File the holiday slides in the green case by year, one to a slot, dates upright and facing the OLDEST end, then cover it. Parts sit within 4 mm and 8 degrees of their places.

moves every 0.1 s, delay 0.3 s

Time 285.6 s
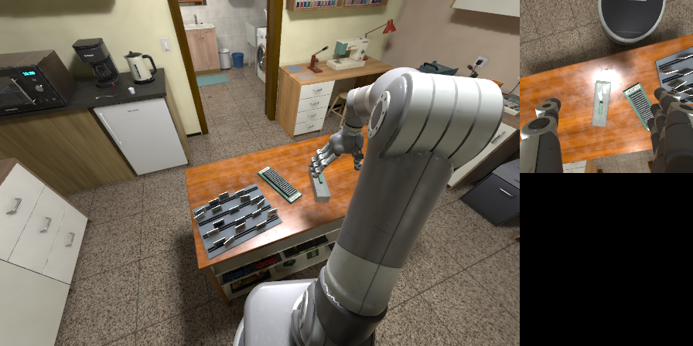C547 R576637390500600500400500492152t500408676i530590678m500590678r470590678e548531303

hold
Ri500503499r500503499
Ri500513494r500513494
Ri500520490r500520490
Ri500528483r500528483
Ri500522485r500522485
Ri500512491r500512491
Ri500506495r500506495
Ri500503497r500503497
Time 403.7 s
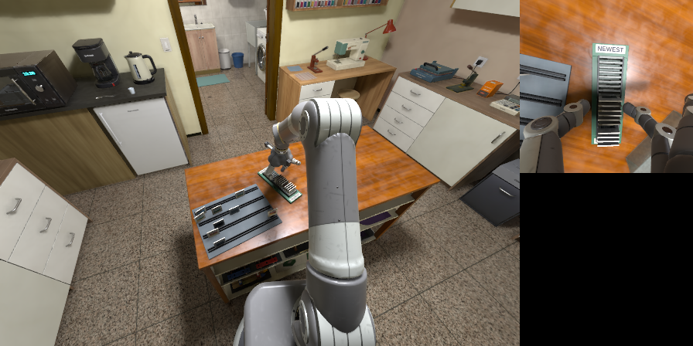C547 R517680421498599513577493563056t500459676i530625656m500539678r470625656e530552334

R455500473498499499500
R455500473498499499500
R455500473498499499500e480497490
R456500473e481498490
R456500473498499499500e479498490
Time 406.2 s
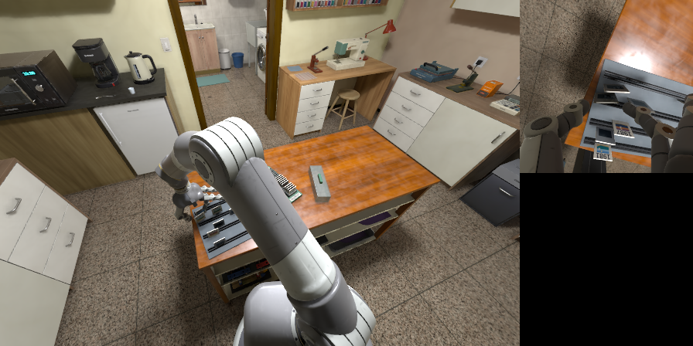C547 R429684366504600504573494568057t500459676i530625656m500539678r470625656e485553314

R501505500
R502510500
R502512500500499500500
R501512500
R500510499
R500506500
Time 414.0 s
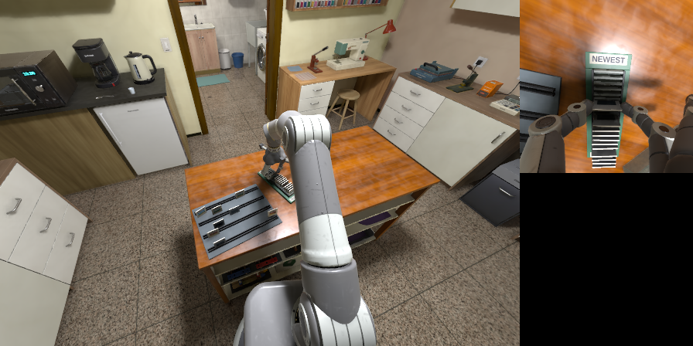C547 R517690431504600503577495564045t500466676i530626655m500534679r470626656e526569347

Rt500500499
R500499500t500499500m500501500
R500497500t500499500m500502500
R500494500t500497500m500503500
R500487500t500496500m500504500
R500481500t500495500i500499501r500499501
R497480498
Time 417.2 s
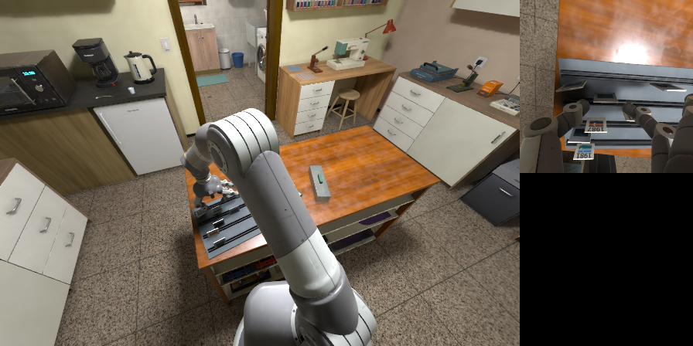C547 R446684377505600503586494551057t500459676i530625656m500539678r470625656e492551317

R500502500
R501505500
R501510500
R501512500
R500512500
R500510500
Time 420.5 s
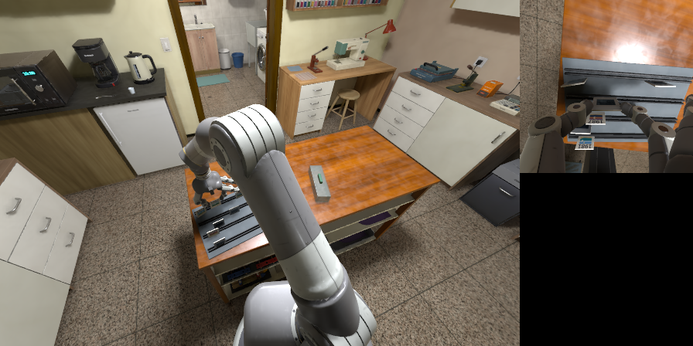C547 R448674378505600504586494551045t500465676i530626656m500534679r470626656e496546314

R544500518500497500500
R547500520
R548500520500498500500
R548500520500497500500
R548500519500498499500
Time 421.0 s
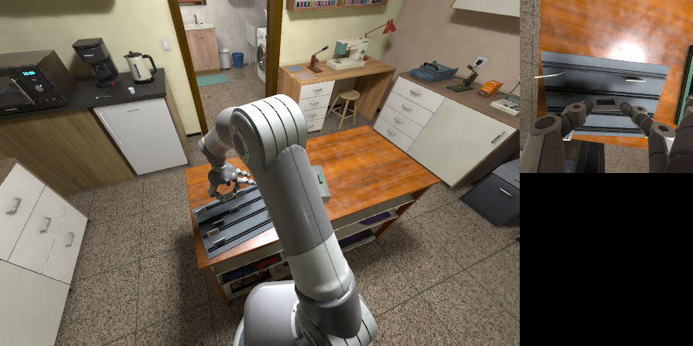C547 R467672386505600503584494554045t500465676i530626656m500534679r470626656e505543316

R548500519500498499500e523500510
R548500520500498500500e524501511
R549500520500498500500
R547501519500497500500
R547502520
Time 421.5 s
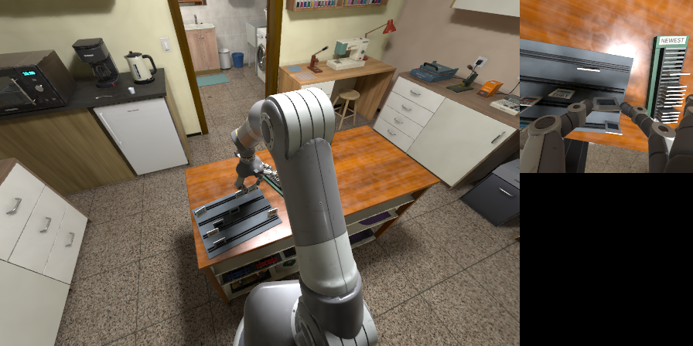C547 R494673397505600503581494558045t500465676i530626656m500534679r470626656e518543322

R547503520500498499500
R545503518501498499500
R538503515501498500500
R530503512
R519503508500499500500
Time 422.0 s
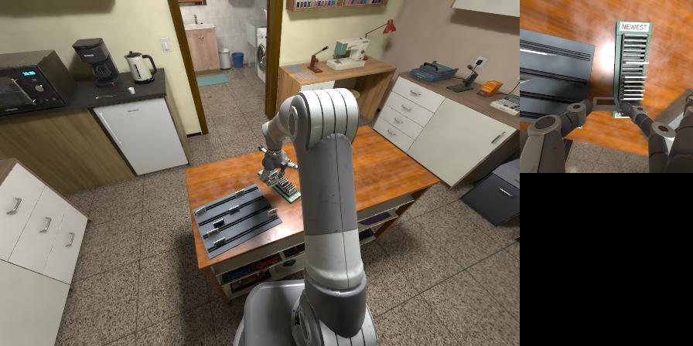C547 R520674408505600503578494562045t500465676i530626656m500534679r470626656e528546328

R510502504
R503501502
R501502500
hold
R500501500
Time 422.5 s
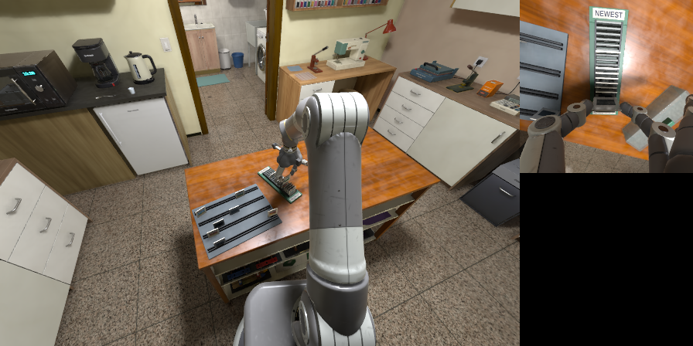C547 R532675413504600504577494564045t500465676i530626656m500534679r470626656e533548331

hold
hold
R499503499502500498500
R499507498504500495500
R497511497505500494500
R496514497505500494500
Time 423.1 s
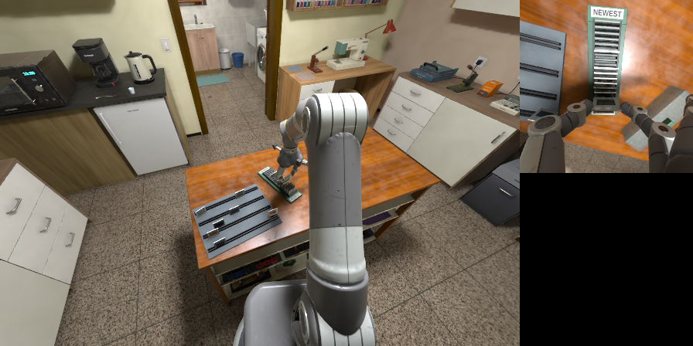C547 R533676413505600504577493563045t500465676i530626655m500534679r470626656e532548331

R498514498503500496500
R500511500
R500508500
R500506499
R498504498
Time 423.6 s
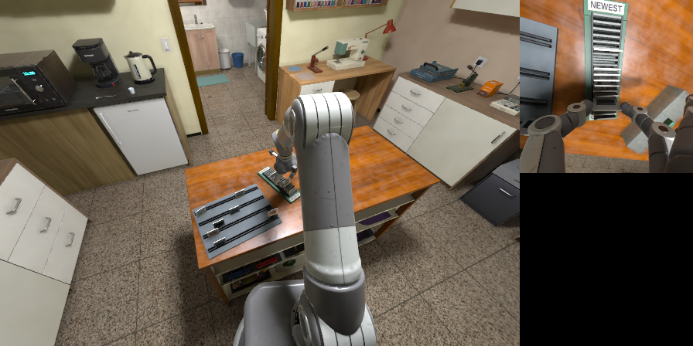C547 R532683412514598511576482562045t500465676i530626655m500534679r470626656e526549331

R498504498
R499505500499500501500
R501506501498500503500
R503508502496500505500t500500499m500498498
R504509503495500506500m500497498
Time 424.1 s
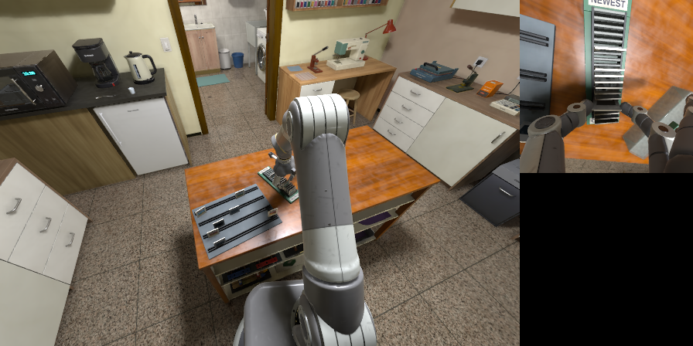C547 R531686412514598511576482563045t500465676i530626655m500534679r470626656e526551332

R502508503496500505500m500495498
R501505501t500502499m500494498
R500502499500500501500t500504499m500493499
R500500500t500506499m500492500
hold
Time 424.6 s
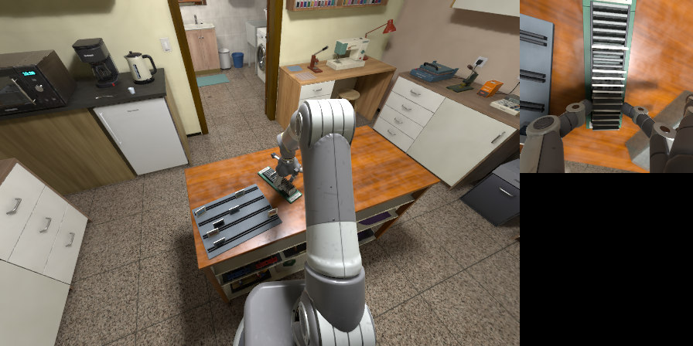C547 R532690413506600504577493563047t500463676i530626655m500534677r470626656e532555337

hold
Rt500501500m500499500
R501499500t500500501
R501497500t500499500m500500499
R500494500t500498500m500502500
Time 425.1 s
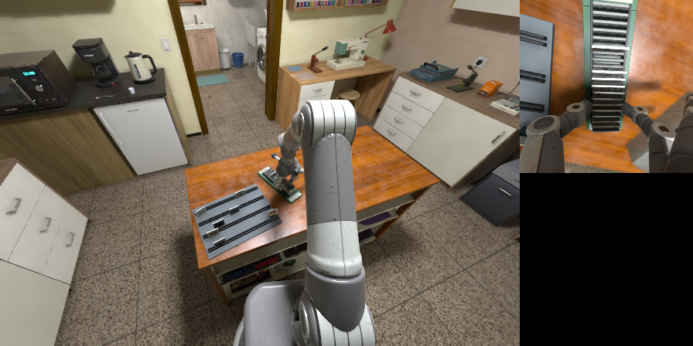C547 R532690413505600504577493563046t500465676i530626655m500534679r470626656e532555337

R500487500t500497499m500503499
R500482499t500496500m500504500
R497481498t500497500
R492484497i500499501r500499501
R482491494
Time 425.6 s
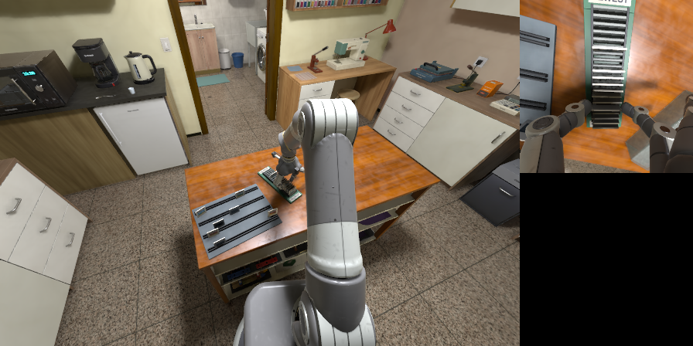C547 R532686413505600505577493563051t500462676i530626655m500536678r470626656e532552334

R472496490t500499500
R462499486499499500500
R455499484
R451500482500499500500e481495491
R451500482e482496491
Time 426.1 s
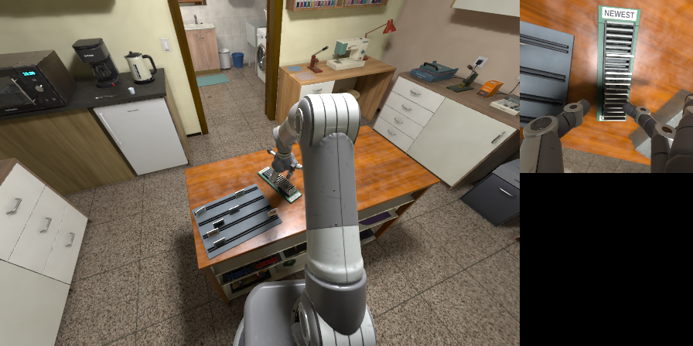C547 R523680409505600505577493563056t500460676i530625656m500539678r470625656e527548330

R451500481
R450500482
R450500482500499500500
R451500482
R452500482499499501500
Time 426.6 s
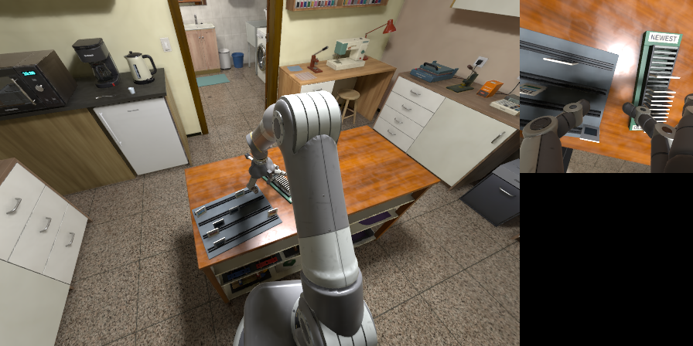C547 R495680399505600505576493564056t500459676i530625656m500539678r470625656e515546325

R451500482
R451500482500499500500
R451500481500499500500
R451501482
R451502482500499501500
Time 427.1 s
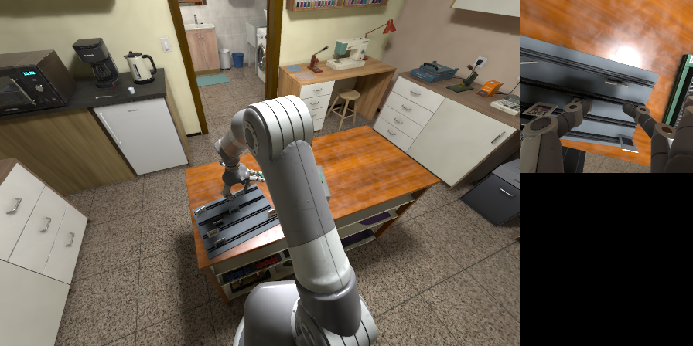C547 R468680389505600504575494565056t500459676i530625656m500539678r470625656e502548320

R452503482
R454505483
R461505486
R470505489
R481503493
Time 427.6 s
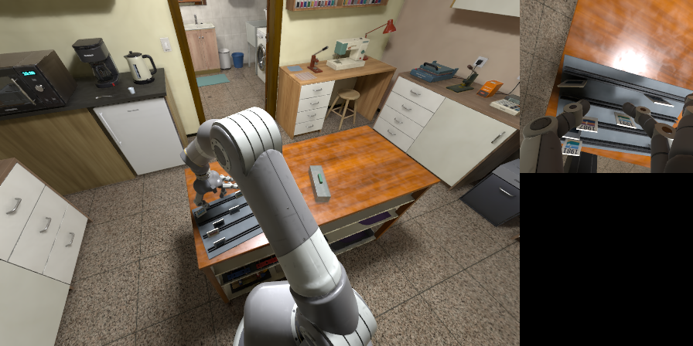C547 R441681378505600504575494566056t500459676i530625656m500539678r470625656e489553317

R490502496500499501500e498503502
R496502498e501502503
R500502500e500501502
R500501500500500500500e500501501
hold
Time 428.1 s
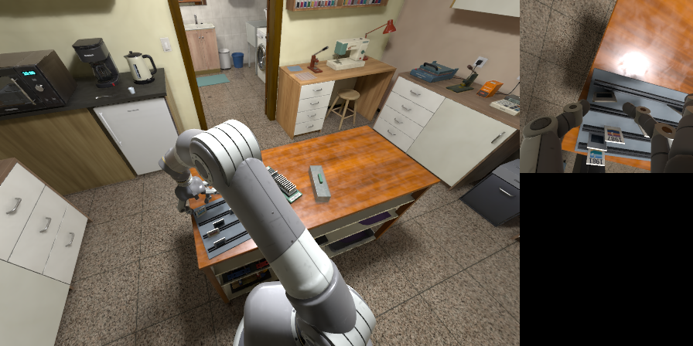C547 R428683374504600504574494567056t500459676i530625656m500539678r470625656e484556317

hold
hold
R501502500
R501506500
R501510500
R501512500
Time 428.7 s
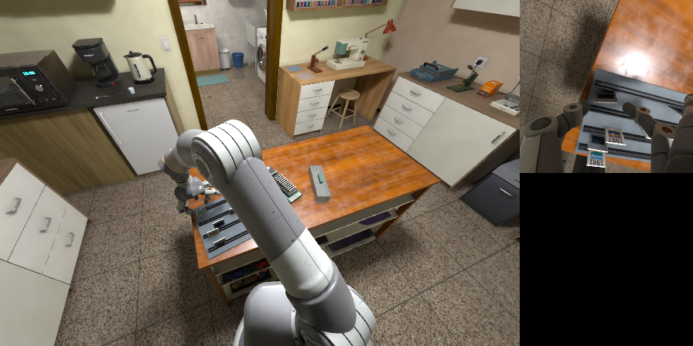C547 R428684374504600504574494567056t500459676i530625656m500539678r470625656e484556317

R500511500
R500509500
R500507500
R500504500
hold
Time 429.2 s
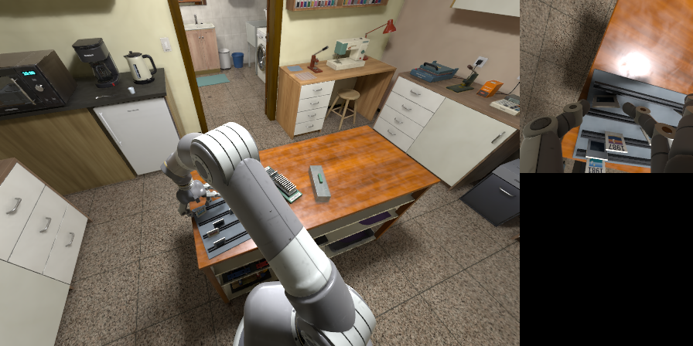C547 R429689374505600504574494567056t500459676i530625656m500539678r470625656e482559318

hold
Rt500506500i500501499m500494500r500501499
hold
R501500500
hold
Rt500504500m500496499
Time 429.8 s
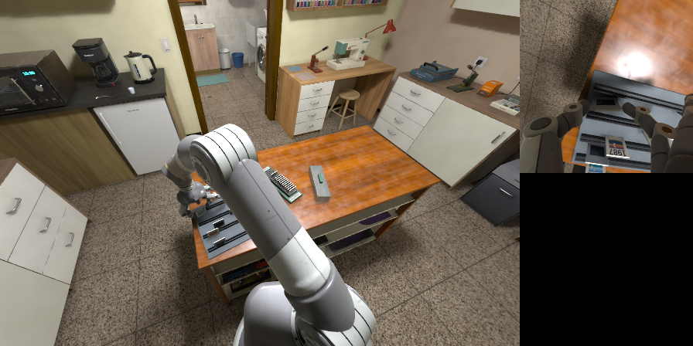C547 R429691374504600504574494567052t500461676i530626656m500536678r470626656e482560319

Rt500505500m500494499
Rt500506499m500492498
Rt500506499m500491498
Rt500506499m500489498
Rt500507498m500488497
hold
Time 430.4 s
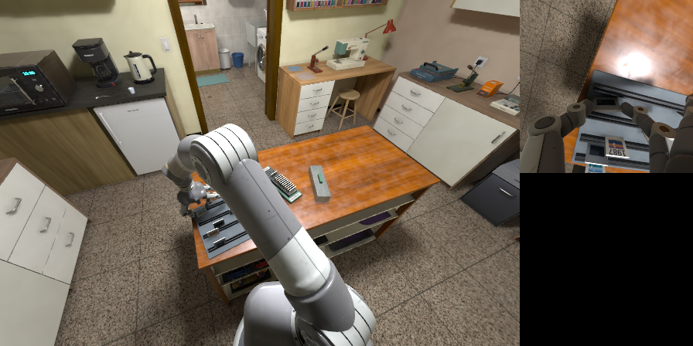C547 R429691374504600504574494567046t500465676i530626656m500534678r470626656e482560319

hold
R500496500
R500490500
R500480500
R501472500
R501467500
R503469501
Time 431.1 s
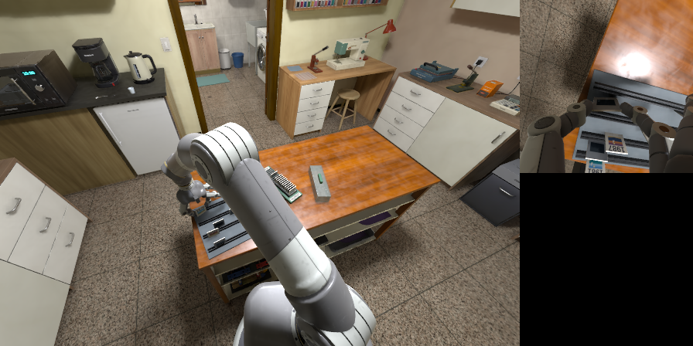C547 R429686374504600504574494567045t500465676i530626656m500533678r470626656e483557317

R510478506
R519488511
R529495517
R537498522500501500500
R542500524
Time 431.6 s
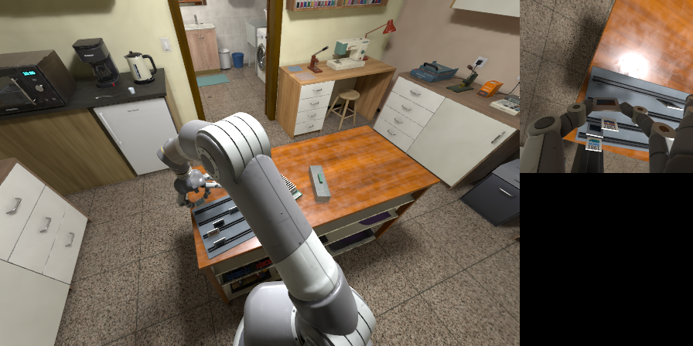C547 R433673376504600504574494567045t500465676i530626656m500533678r470626656e489550314

R545501525
R545500526500501500500
R545500527
R546500526
R546500526500501499500
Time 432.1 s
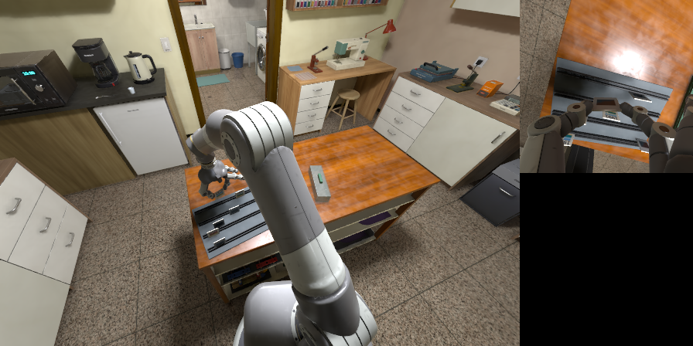C547 R456672390504600504575494566045t500465676i530626656m500533678r470626656e500548319

R545499526
R545500526500501500500
R546500526e523504515
R546500527
R545501527
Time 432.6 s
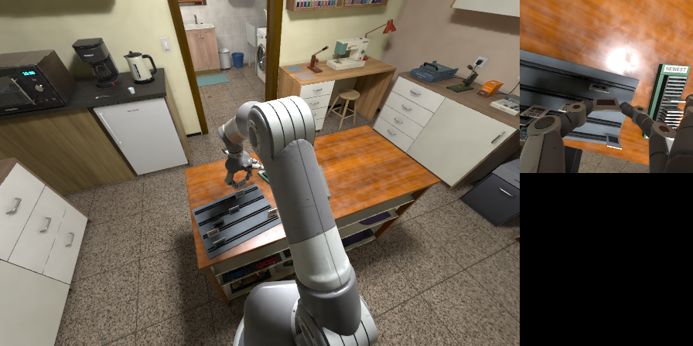C547 R482672405505600504576494565045t500465676i530626656m500533678r470626656e510549326

R544502526500501500500
R544502525
R543503524
R537503521501501500500
R529504517
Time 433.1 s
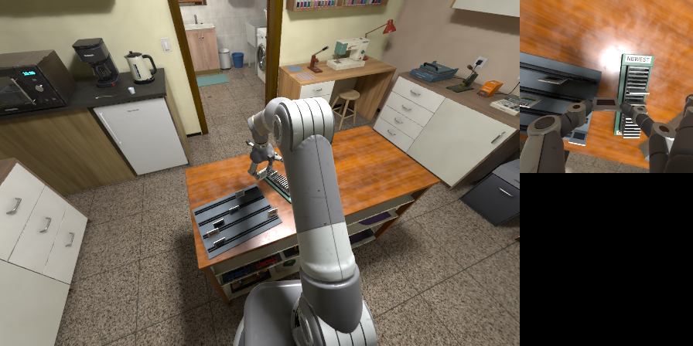C547 R507673420504600503576494564045t500465676i530626656m500533678r470626656e521553334

R518502511
R509502505
R503501502
R501502500
hold
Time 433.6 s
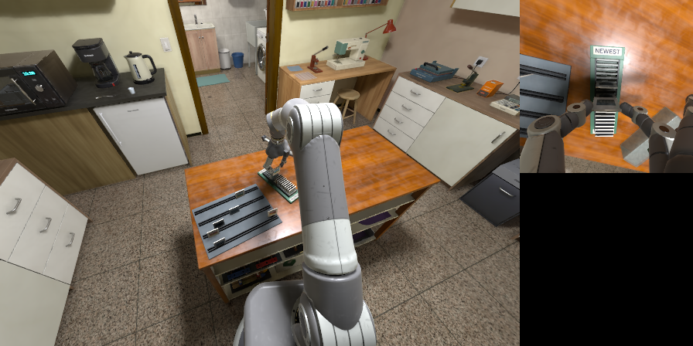C547 R520675428504600504577494564045t500465676i530626656m500533678r470626656e527558339

R500501500
hold
hold
R499503499501500498500
R499507498502500496500
R497512498503500495500
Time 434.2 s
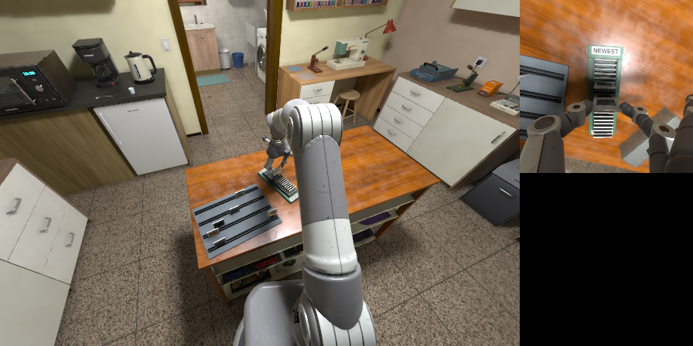C547 R520676428504600504577494564045t500465676i530626656m500533678r470626656e527558339

R497515498504500494500
R498515498503500496500
R499511499
R501508500
R500505500
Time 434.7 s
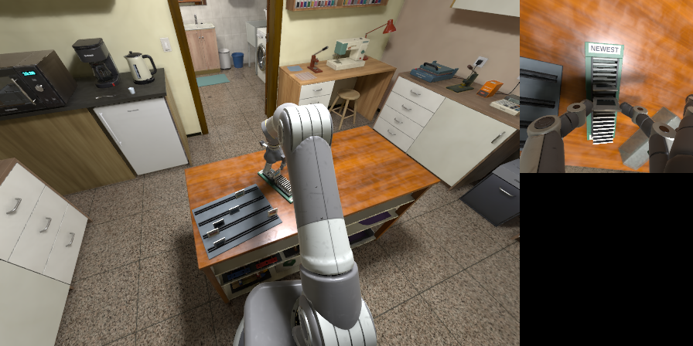C547 R520682427513599509576484563045t500465676i530626655m500533678r470626656e522559339

R498504499
R498504498
R500504500499500501500
R501506501498500503500t500501500m500498500
R503509502496500505500m500497500
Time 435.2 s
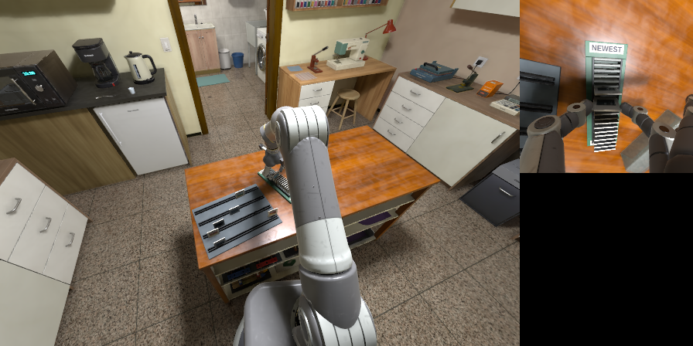C547 R519686427513599510576484563045t500465676i530626655m500534678r470626656e521560340

R504510502495500506500m500496500
R503507503497500505500m500493499
R501505501t500502499m500492498
R500502500500500501500t500503499m500490498
hold
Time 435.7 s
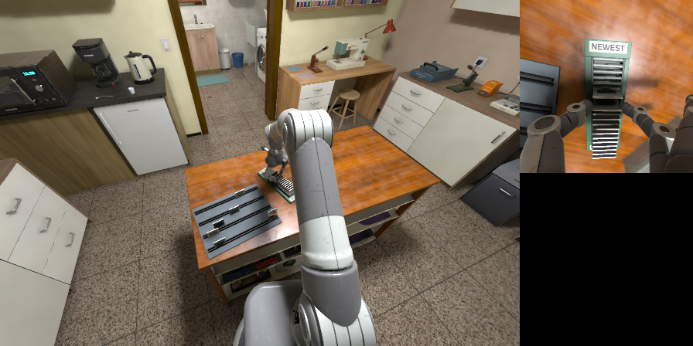C547 R520690427505600503577494564047t500464676i530626656m500534679r470626656e526565344

hold
Rt500502500m500499500
hold
Rt500501500m500499500
R500499500t500499500m500499500
R500497500t500498500m500501500
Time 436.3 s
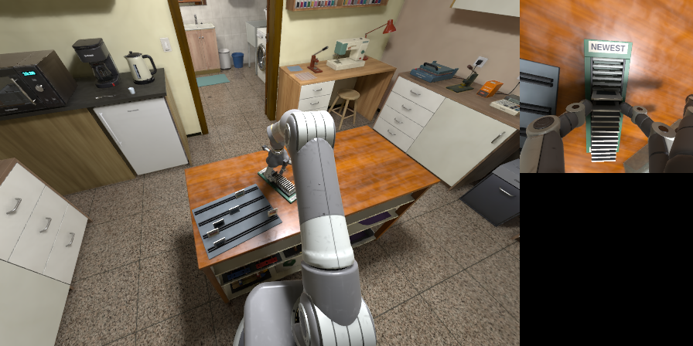C547 R520690428504600503577495564047t500464676i530626656m500534679r470626656e527565344

R500494500t500496500m500503500
R500486500t500495500m500504500
R500480499t500496500i500499501m500504500r500499501
R498481496499497500500t500498500
R495485493499493499500
R489491485500486499500
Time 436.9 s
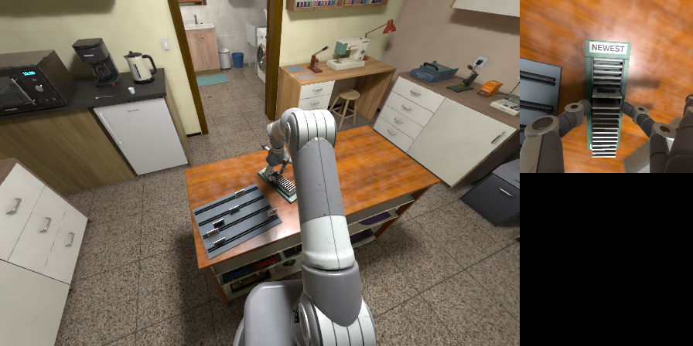C547 R520686428504600504577495564054t500460676i530626656m500537679r470626656e527562342

R483496476500478500500
R478498469500471500500
R475500465500467500500
R473500462499465500500
R473500462499464500500e507484484
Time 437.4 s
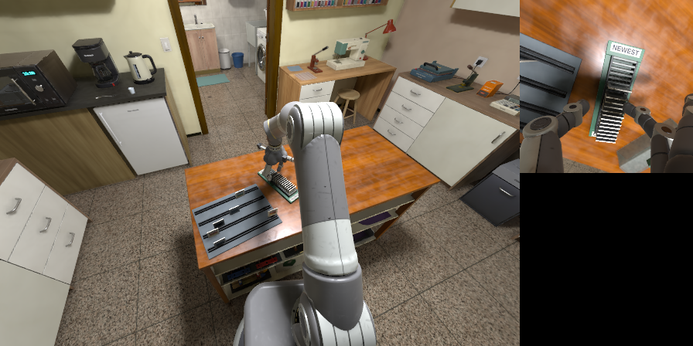C547 R514680419504600504556494582057t500459676i530625656m500539679r470625656e527553335

R474500462499464501500
R474500462499465501500
R473499462499465500500
R472500462499465500500
R473500462499465500500
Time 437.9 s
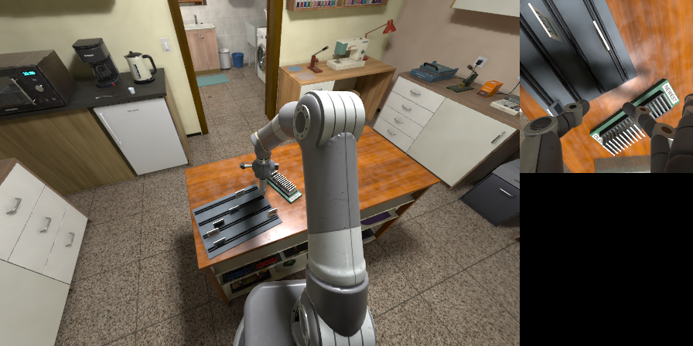C547 R500680398500600506490494599057t500459676i530625656m500539679r470625656e529544326

R474500462499465501500
R474500462500464501500
R473500463500465500500
R472500463499465500500
R473500462499465500500
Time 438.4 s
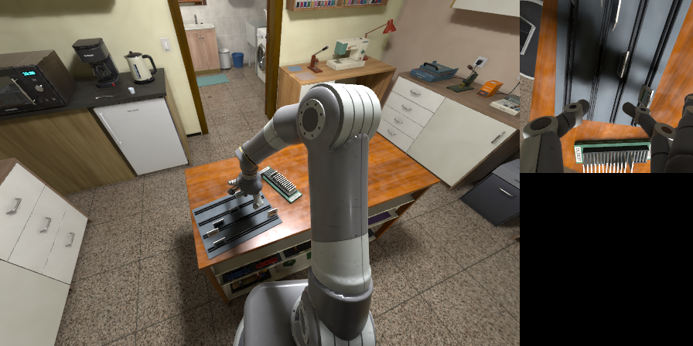C547 R485680376496600504429494570057t500459676i530625656m500539679r470625656e530539319

R474501462499464500500
R473501462499464501500
R473503463499466501500
R475505465499467500500
R478506470499471500500
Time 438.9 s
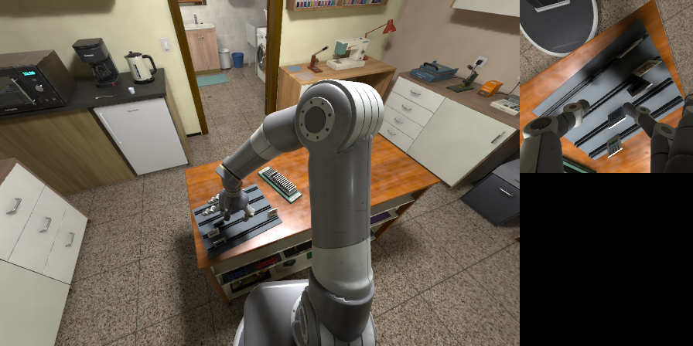C547 R469680355495600501400495507057t500459676i530625656m500539679r470625656e527538317

R482506475499477500500
R488503484500485501500
R494502492500492501500
R498502497
hold
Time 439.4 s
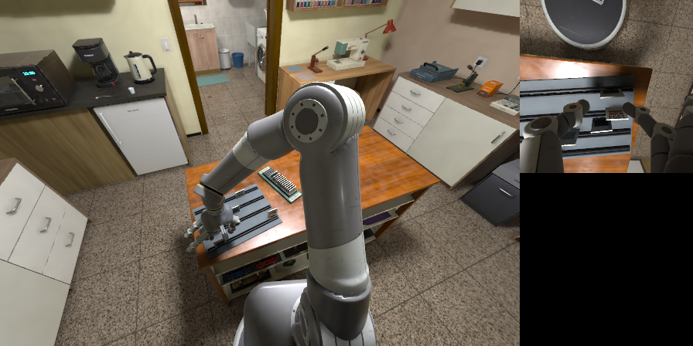C547 R457683338495600497411495454057t500459676i530625656m500539679r470625656e523540319

R500501500
R500500500500500500500
R500500500
hold
hold
